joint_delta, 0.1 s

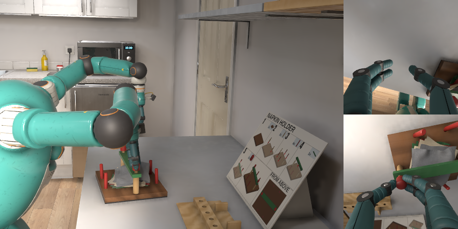R joints 111 71 -62 131 95 -92 -4, 418 -140 123, 14 4 -99, 1 100 5, 12, tips 0 -16 144, 12 12 145, -12 15 146. L joints 128 90 -88 112 -72 89 -26, 471 290 144, -1 0 -100, 26 -97 0, 34, tips 0 26 146, 12 -25 147, -12 -25 146. Torso joints 359. Base. Camera 295 -1336 559, 19 96 -22, 98 -19 3

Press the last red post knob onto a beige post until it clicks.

R495499497501494503500488t500526486i500480490m500475487 L500499500499500500500501t500500500i500500500m500500500
